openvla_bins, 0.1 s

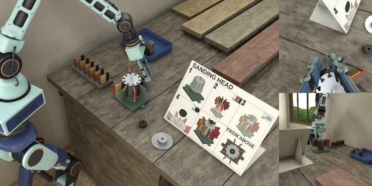R 36 -83 1479, 35 72 60, -14 67 -73, 26. Base. Camera 1105, 3 -74 -68

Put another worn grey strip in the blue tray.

128 129 128 128 128 128 48 128 128 128
